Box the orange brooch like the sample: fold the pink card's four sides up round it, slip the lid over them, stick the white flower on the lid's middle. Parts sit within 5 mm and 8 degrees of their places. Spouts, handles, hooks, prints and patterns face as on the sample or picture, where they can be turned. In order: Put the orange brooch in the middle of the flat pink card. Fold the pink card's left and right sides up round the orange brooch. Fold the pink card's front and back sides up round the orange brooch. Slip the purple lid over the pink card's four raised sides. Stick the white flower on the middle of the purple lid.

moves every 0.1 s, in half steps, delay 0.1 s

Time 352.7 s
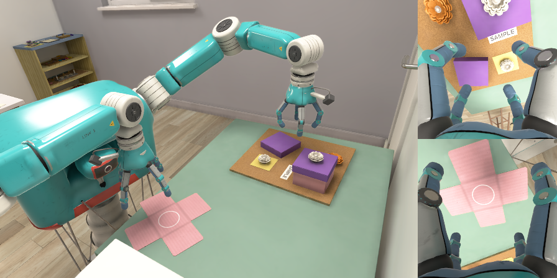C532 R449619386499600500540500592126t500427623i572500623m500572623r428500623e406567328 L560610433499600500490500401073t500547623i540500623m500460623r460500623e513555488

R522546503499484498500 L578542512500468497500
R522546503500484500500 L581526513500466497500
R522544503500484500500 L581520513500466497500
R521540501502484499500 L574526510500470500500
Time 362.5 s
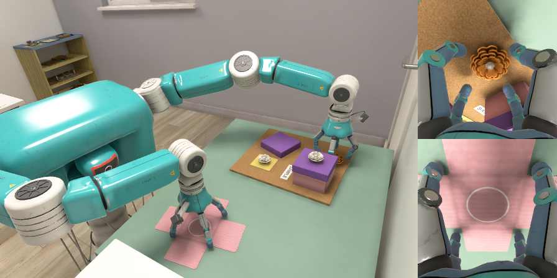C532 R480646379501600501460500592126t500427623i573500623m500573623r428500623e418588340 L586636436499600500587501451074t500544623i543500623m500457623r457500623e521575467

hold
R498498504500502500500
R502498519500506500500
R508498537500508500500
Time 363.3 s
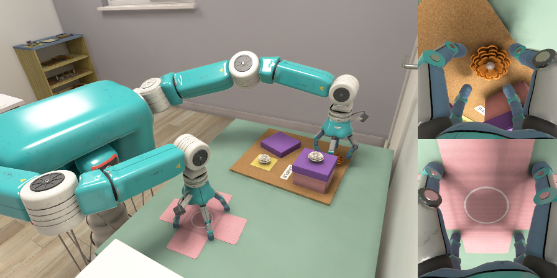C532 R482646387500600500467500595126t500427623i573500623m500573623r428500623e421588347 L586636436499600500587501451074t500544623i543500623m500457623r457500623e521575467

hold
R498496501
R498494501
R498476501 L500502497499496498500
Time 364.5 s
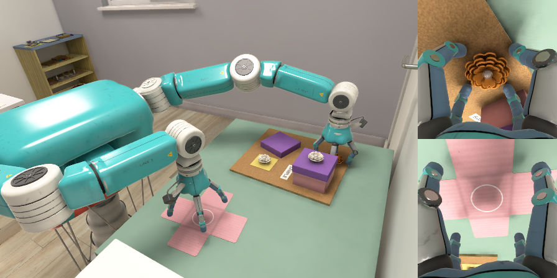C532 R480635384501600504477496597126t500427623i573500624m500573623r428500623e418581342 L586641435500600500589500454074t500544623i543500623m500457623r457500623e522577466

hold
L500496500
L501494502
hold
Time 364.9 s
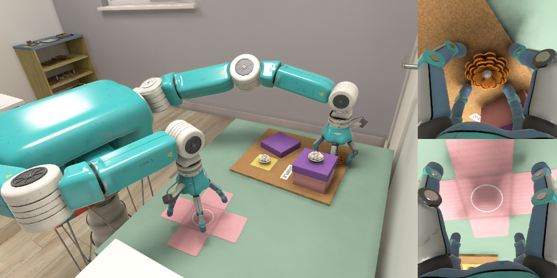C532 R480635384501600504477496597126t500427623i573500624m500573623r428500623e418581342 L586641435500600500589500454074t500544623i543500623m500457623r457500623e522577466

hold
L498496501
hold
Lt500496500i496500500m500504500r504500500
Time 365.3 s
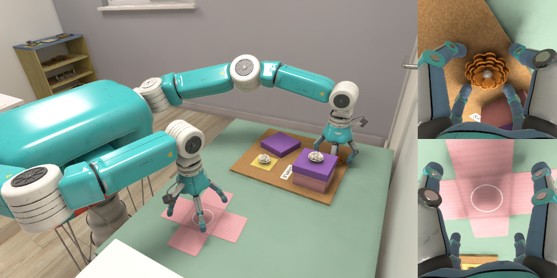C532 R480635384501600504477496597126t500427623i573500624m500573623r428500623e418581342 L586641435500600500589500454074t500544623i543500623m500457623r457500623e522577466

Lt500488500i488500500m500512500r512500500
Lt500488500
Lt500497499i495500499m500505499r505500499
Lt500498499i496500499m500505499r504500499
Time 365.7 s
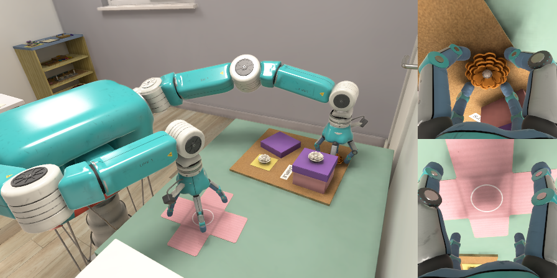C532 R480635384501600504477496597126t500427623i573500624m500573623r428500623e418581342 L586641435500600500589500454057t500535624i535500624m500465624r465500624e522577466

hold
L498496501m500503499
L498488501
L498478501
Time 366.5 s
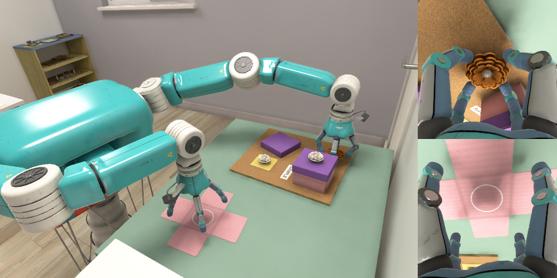C532 R480635384501600504477496597126t500427623i573500624m500573623r428500623e418581342 L586634435500600500589500454056t500535623i533500623m500466623r466500623e521574465

L498480501
hold
hold
hold
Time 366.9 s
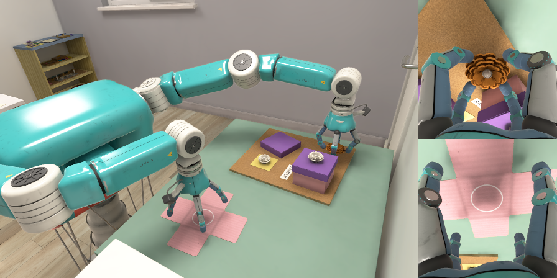C532 R480635384501600504477496597126t500427623i573500624m500573623r428500623e418581342 L586631435500600500589500454056t500535623i533500623m500466623r466500623e521573465

R494496492502506499500t500509500i491500500m500491500r508500500 L492476499
R490496480504514499500t500512500i488500500m500488500r512500500 L483450495
R484496470507522499500t500511500m500489500r511500500 L471424489
R480496465510526500500t500509500i491500499m500490500r510500500 L459416484i498501499
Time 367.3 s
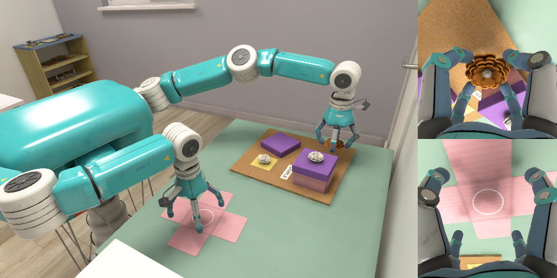C532 R479634381502600506484494599113t500437623i563500624m500563624r437500624e417582339 L584624434500600500589500454055t500535623i533500623m500466623r466500623e520570466

R479498460510528500500t500506500i490500499m500489500r511500500 L436436474i498501499
R480496458510530500500t500505500i490500500m500489500r511500500 L412468462500498500500
R478496456512532499500t500505500i489500500m500489500r511500500 L401488458
R478496456512532499500t500506500i488500500m500489500r511500500 L399496455i499501500r502501500
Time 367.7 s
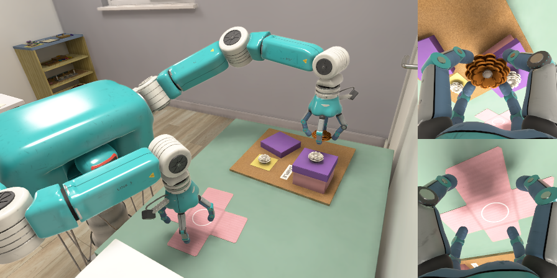C532 R474634371505599515509485598091t500445624i551500623m500550623r450500624e409584326 L566614426500600500589500455055t500535623i532500622m500466623r466500623e515556476

R477496457511530501500t500507500i489500500m500489500r511500500e461502457 L397498453i499501500r502501500
R478496459511530501500t500508500i488500500m500488500r511500500 L399498455498500501500i499501500r502501500
R479496460510528500500t500508500i488500500m500488500r512500500 L401498458i498501500r502501499
R482496464509526498500t500508500i488500500m500488500r512500500 L400502456i498501500r502501499
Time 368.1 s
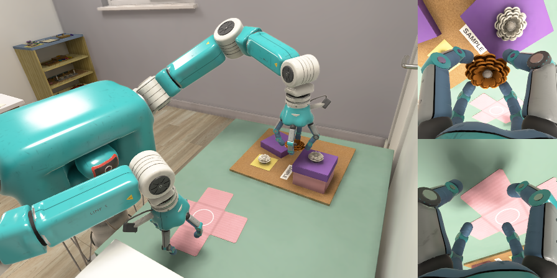C532 R470634363508598521529478593072t500453624i540500623m500539624r461500624e402584319 L547614417501600500589499455055t500535623i532500622m500466623r466500623e513553479

R485496471507522499500t500511500i487500500m500487500r513500500 L400512456i498501500r502501499
R487496480506516501500t500512500i487500500m500487500r513500500 L403522457t500498500r502501500
R493498491503508500500t500513500i494500500m500494500r506500500 L402528460500498503500r502501500
R498498497t500513499i494500499m500494499r506500499 L404530458r502501500
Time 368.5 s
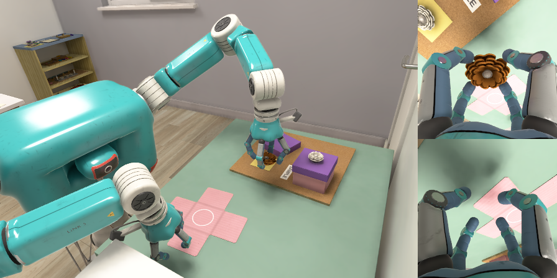C532 R467634357512596524542473587043t500468624i524500624m500524624r476500624e395586313 L524618406500600500589500455055t500534623i532500623m500466623r466500623e511549475

Rt500506499 L404532458r502501499
Rt500506497i486500495m500487495r514500495 L404532458r502501499e487484444
Rt500503500i498500500m500499500r502500500 L404530458r502501499
Rt500503501m500501501 L407530459r502501500
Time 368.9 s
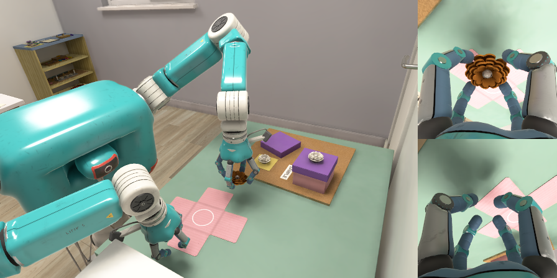C532 R467634357512596524542473587028t500476622i517500621m500517621r483500622e395586313 L505625397500600500590500456054t500534623i532500623m500466623r467500623e509547466

Rr495500502 L409530462r502501500
Rt500501499i498500499m500498499r501500499 L415528463r502501500
Rt500502500i501500500m500501500r499500500 L430522469r502501499
L451514480500498500500r502501499
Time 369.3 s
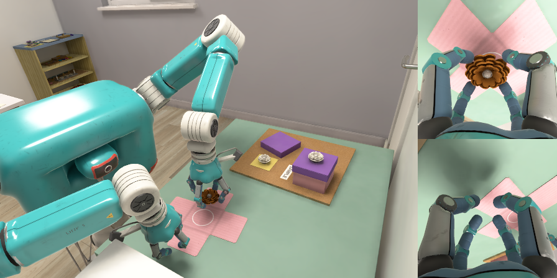C532 R467634357512596524542473587027t500478623i519500622m500519623r481500622e395586313 L486632389500600500590500456054t500534623i532500623m500466623r467500623e505545451

Ri502500501r498500501 L475506491r502501500
L490500497r501501500
Lr501501500
Lr502501500
L501498502m500502500r502501500
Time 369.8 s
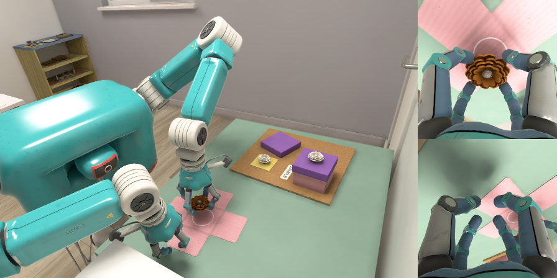C532 R467634357512596524542473587027t500479623i521500623m500520623r480500623e395586313 L482633386500600500590500456054t500534623i532500623m500466623r466500623e503545446

L502510499r502501500
L503526498r502501499
L503534498r502501499e499512483
L502532496r502501500
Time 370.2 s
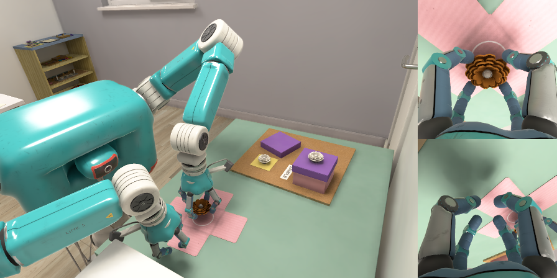C532 R468634357512596524542473587028t500479623i521500623m500521623r480500623e395586313 L482639386500600500590500456054t500534623i532500623m500466623r467500623e503548443

L502524499r501501500
L500516500r501501500
L498508501r502501500
Lr502501500
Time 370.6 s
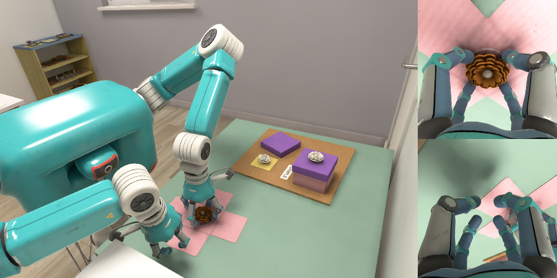C532 R468634357512596524542473587028t500479623i521500623m500521623r480500623e395586313 L483643385500600500590500457054t500534623i532500623m500467623r466500623e503549441

Lr502501500
Lr502501500
Lm500501500r501501500
Lt500499500i499500500
Lt500501500i501500500m500499500r499500500
Lt500503500i503500500m500498500r497500500
Lt500504500i504500500m500496500r496500500
Lt500505500i505500500m500495500r495500500
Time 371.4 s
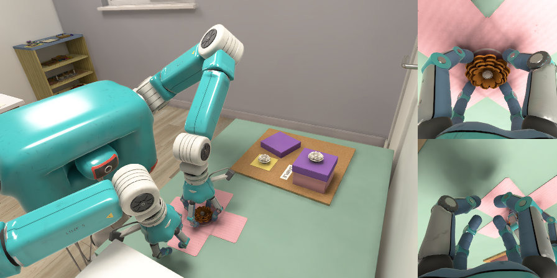C532 R467634357512596524542473587028t500479623i521500623m500521623r480500623e395586313 L483643385500600500590500456058t500536623i534500623m500465623r465500623e503550441

Lt500505500i508500500m500494500r494500500
Lt500504500m500495500r495500500
hold
hold
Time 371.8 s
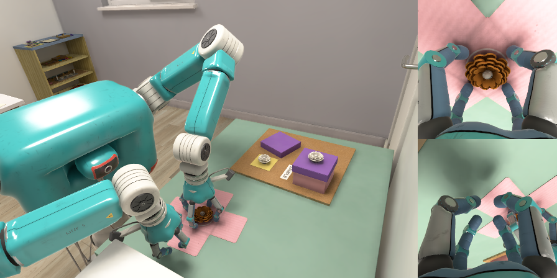C532 R467634357512596524542473587028t500479623i521500623m500521623r480500623e395586313 L483643385500600500590500456068t500541623i540500623m500460623r460500623e503550441

L498494501
L498480501
L498464501
L500458503
L500464500
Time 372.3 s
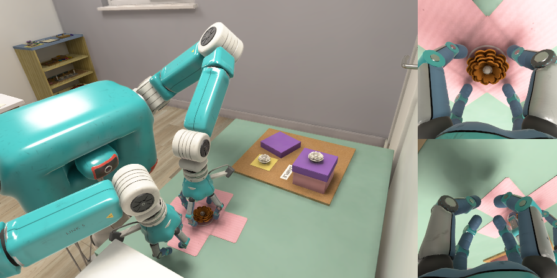C532 R467634357512596524542473587028t500479623i521500623m500521623r480500623e395586313 L483639385500600500590500456069t500541623i541500623m500459623r459500623e503548443

L500476500
hold
hold
hold
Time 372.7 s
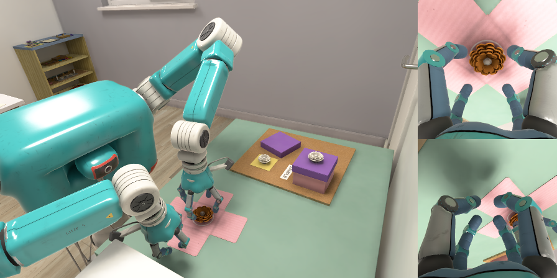C532 R467634357512596524542473587028t500479623i521500623m500521623r480500623e395586313 L483635385500600500590500456069t500541623i541500623m500459623r459500623e503546445

hold
R499502506 L508498519494500502500t500496500i496500500m500504500r504500500
R502508509 L519498541487500505500t500488500i488500500m500512500r512500500
R505516516 L529498563482502509500t500488500r512500500
R506520518 L537498580477502513500t500488500i488500500m500512500r512500500
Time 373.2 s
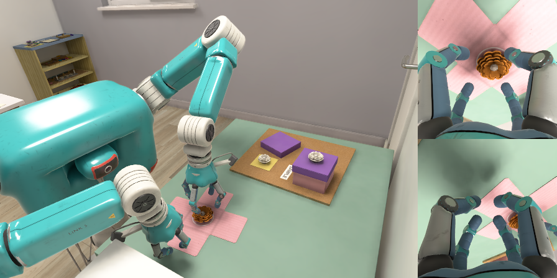C532 R468635358512596524542473587028t500479623i521500623m500521623r480500623e396586313 L486635391497600493590500456056t500534623i536500623m500465623r465500623e505546451

R506520518 L541502585476500511500t500489500i488500500m500512500r512500500
R506518518 L537510580477500510500t500497499i496500499m500504499r505500499
R503514513 L524520557488502507500t500489496i485500494m500516494r516500494
R502510509 L513524533495500504500t500497500i496500500m500504500r504500500e504516535
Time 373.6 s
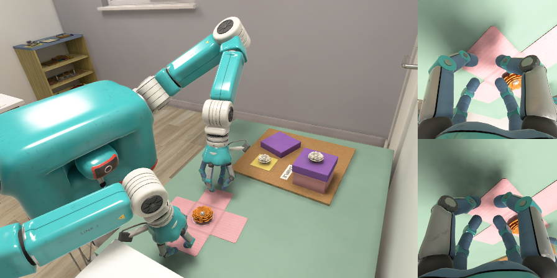C532 R469640362512596524542473587028t500479623i521500623m500521623r480500623e398589315 L494637408489597477590499456035t500524623i525500622m500475623r476500623e512552480

L505516513500500500500t500492498i489500497m500511497r511500497
Lt500502502i503500503m500497503r497500503
Lt500497499i496500499m500505499r505500498
R498498501 Lt500503501i504500502m500496502r495500502
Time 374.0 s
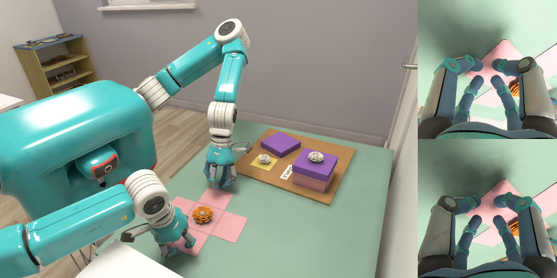C532 R470641362512596524542473587028t500479623i521500623m500521623r480500623e399590315 L495640410489597476589500455023t500519622i518500622m500482622r483500622e513554485

L499498498t500502501
R500506503498502501500 L498506497
R501514504 L499514496i502500501
R502514506 L498516494
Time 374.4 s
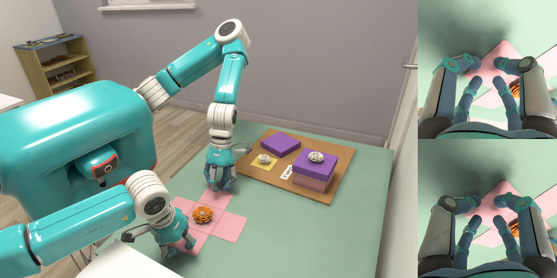C532 R470643363511597523543474587028t500479623i521500623m500521623r480500623e399590316 L495641410489597477589500455027t500520623i520500622m500480623r480500623e513554484

R503510508 L494512492
R505504513 L491504489
R508500519 L490500485
R508500517 L492500486i501500501
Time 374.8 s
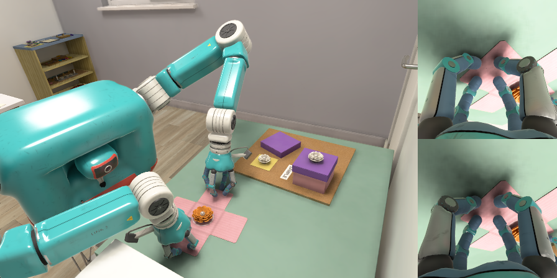C532 R471645365511597523543474587028t500479623i521500623m500521623r480500623e401592317 L494643407489597477590500455027t500521623i521500622m500480623r479500623e514554479

R506498511 L494498489
R503490508e501490502 L497490492
R502480506 L498480497i495500500
R501468507499500498500t500505499 L498470497500500500500i493500499
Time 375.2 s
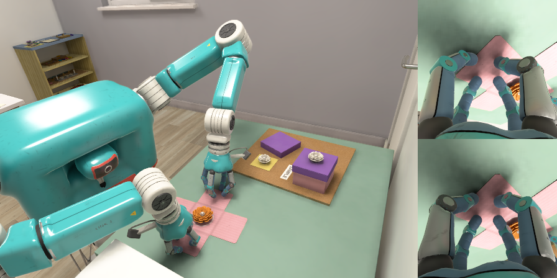C532 R472644366511597523543475587031t500476624i521500623m500521623r480500623e402590318 L493642406489597477590500455027t500521623i526500625m500480623r479500623e514554478

R500462510497500500500t500506498 L495462494502500499500i491500498
R503462513497500502500 L494462489503500498500
R508464517497500502500t500506498 L492466486i490500497
R509468521t500506498 L489468483502500499500i490500496
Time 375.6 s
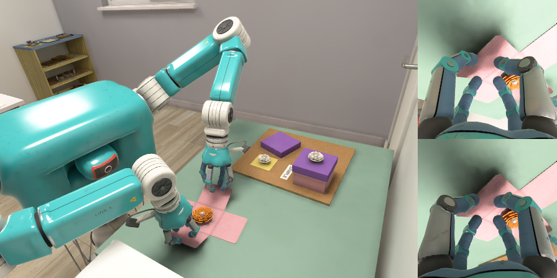C532 R472637367510597520544477587030t500477624i521500623m500521623r480500623e403586320 L493635405490597479590500456027t500521623i525500625m500480623r479500623e512551478

R508470524t500506498 L490470480i489500496
R508476524t500507498 L487476477i489500496e491482482
R510480525t500506498 L487480477i489500496
R510484523503500498500 L488484479497502502500
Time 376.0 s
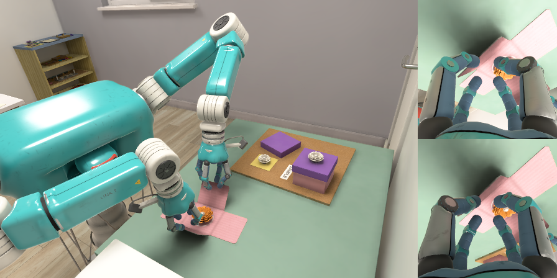C532 R474631371510598519544478587027t500480623i521500623m500521623r480500623e406583323 L491630401491598480590500456027t500521623i521500623m500480623r479500623e511548475

R506488518505500496500 L490488485495500504500i493500498
R501486507506500498500t500501500 L498488497494500502500i498500500
R493484491506498498500t500499500 L504484512494500502500i501500501
R483490468505500496500t500496501 L514490535492500503500i506500502
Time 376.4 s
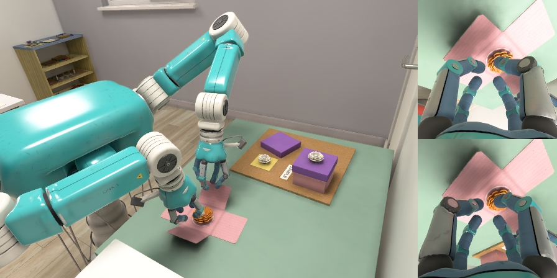C532 R475628373511597522543475587023t500484622i521500623m500521623r480500623e407582324 L490627399489597477589500455027t500521623i513500620m500480623r479500623e510547474

R473502450506500495500 L525502551492500503500i507500502
R472524445508500497500t500497501e454520455 L527524557495500504500i506500502
R475538451506500498500t500498501 L524538550497500502500
R483528472 L513526530
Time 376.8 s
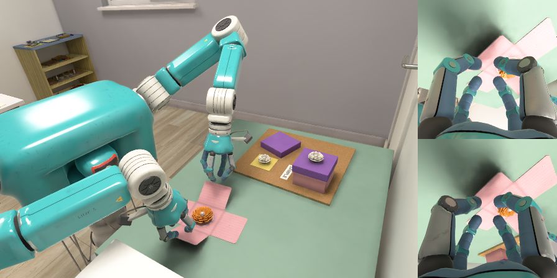C532 R470632362514595528542469585027t500480623i521500623m500521623r480500623e397586314 L495631410486595473590500455027t500521623i520500623m500480623r479500623e512554491

L503506510498500501500
hold
L498498501
hold
hold
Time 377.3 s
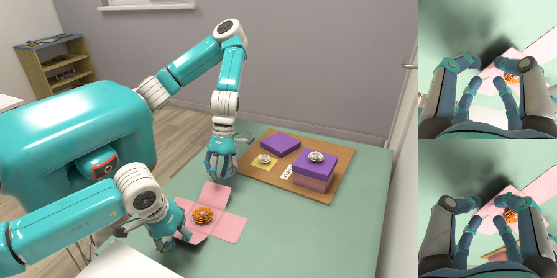C532 R469634361514595528542469585027t500479623i521500623m500521623r480500623e396587314 L496633411486595472589500455027t500521623i520500623m500480623r479500623e512555492

R498514497t500493500i507500500m500507500r493500500 L500512503t500507500i508500500m500492500r493500500
R497530492 L500526503499502498500
R498534494 L498532501
R498526501 L497526500
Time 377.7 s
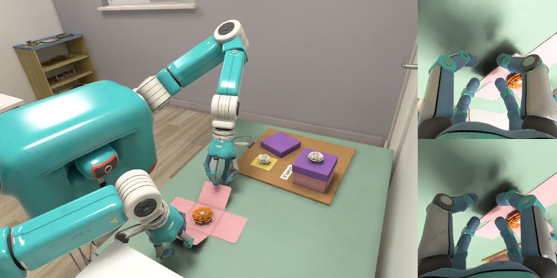C532 R469639360514595528542469585040t500473623i526500623m500526623r474500623e396590313 L496638411486595472589500455040t500527623i527500623m500473623r474500623e513556491

R502508509 L496508495
R505488513r499500500 L494488489
R508474519 L491476482
R510470525 L487472477
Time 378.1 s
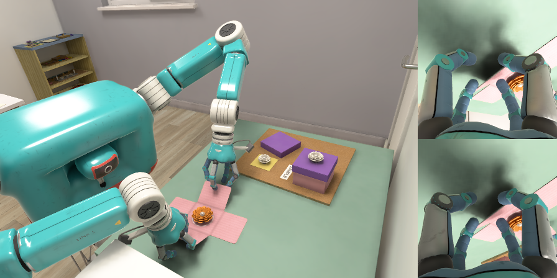C532 R470638362514595528542469585041t500472623i527500623m500527623r473500623e397590314 L495637409486595472589499455042t500528623i528500623m500472623r473500623e513555488

R513476530502500499500 L483476472498500501500e496482472
R514484535506500498500 L481484469495500504500e498488471
R516488533509500495500 L483490468491500505500e501494482
R516490533512498493500 L484492470488500507500
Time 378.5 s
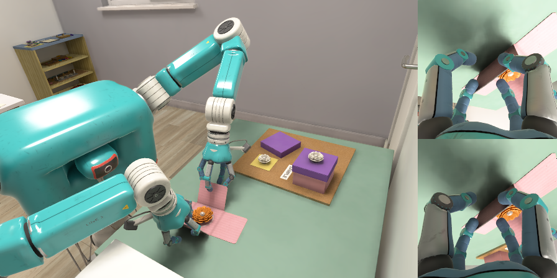C532 R473635369516594531542465584041t500472623i527500623m500527623r472500623e401589317 L491634402484594469589500455042t500528623i528500623m500472623r472500623e513553482

R515494532512498493500 L485494474488500507500
R511496527511500494500 L486496475488500504500
R508498524509500495500 L487498480490500503500
R505498516506500498500 L490498487494500502500
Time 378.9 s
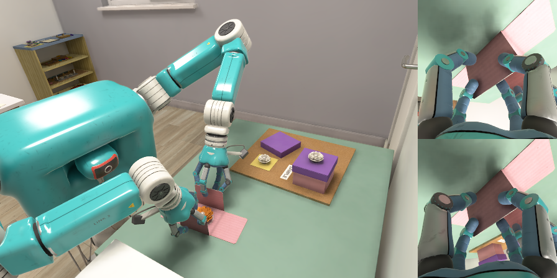C532 R476634375519590539540456581041t500472623i527500623m500527623r472500623e402592319 L488633396481590461589499455042t500528623i528500623m500472623r472500623e514554480

R498496497498500501500 L501496504502500499500
R488496479492500503500 L511496524509500495500
R479500463485500507500e486478488 L518500539515500493500
R474502454482500509500 L523502548517500492500
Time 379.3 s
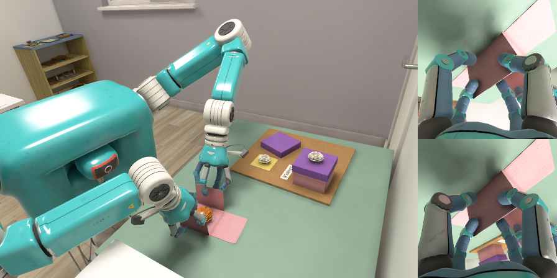C532 R475634372518592536540460582041t500472623i527500623m500527623r472500623e402591318 L490633399482592464589500455042t500528623i528500623m500472623r472500623e513554481

R476492453485500507500 L524492550512500493500
R475480459 L523482543508500497500
R470468481493502498500 L528470519508500501500
R463464511489502496500 L535462490511502504500
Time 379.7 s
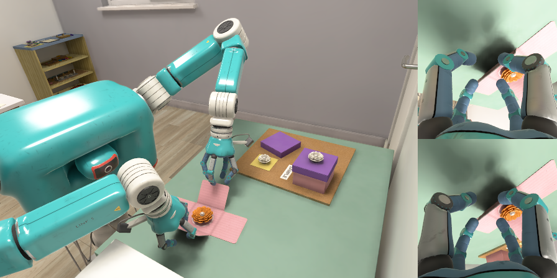C532 R468631363515595527542469585041t500472623i527500623m500527623r472500623e396586314 L496630409485595473589501455042t500528623i528500623m500472623r472500623e512554489

R455470546483502491500 L545470457517504509500
R447482572477504487500 L553484431523504513500e509494391
R453496585476504488500 L545498414526504510500
R466504593474504493500e547456550 L531506407528502506500
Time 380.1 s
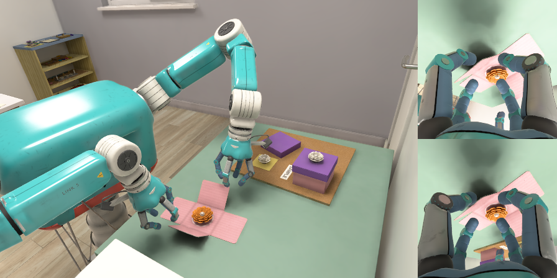C532 R459628373522596514542478588041t500472623i527500623m500527623r472500623e395579314 L505626398477597487587514453042t500528623i528500623m500472623r472500623e513553477

R484516596473502498500e569460578 L513516406527502502500
R497524591476502501500 L501526410523502497500
R502536577478504502500 L495536425519502495500
R505540562483504501500 L493540439515502496500
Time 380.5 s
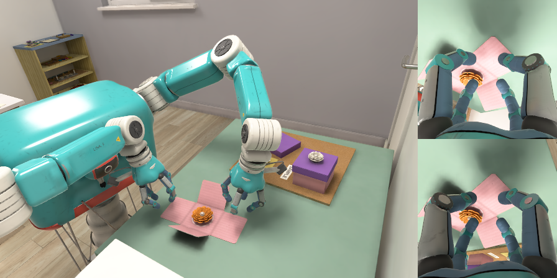C532 R456632392524597494543494590041t500472623i527500623m500527623r472500623e408572329 L508631379476597507586525455042t500528623i528500623m500472623r472500623e511558446

R501542537 L494540467
R500536513498500501500 L497536490
R500520503 L500520500499500498500
R498504501
